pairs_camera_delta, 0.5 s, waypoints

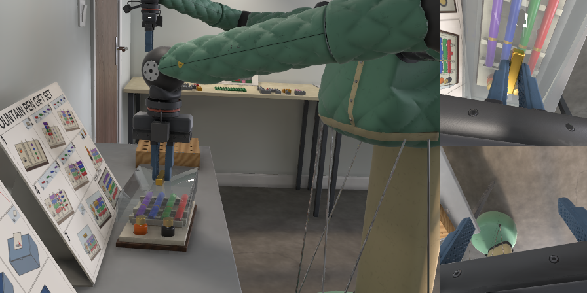R -254 -355 1788, -5 97 25, -8 -25 96, 110. L -117 55 998, -6 97 25, 100 7 -3, 14. Camera 422, 5 -97 -25

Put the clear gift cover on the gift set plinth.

R: position x=+0 y=+0 z=+0 | L: position x=-2 y=+31 z=+8 rotation rx=-0.1 ry=+0.0 rz=+0.0 grip=-13
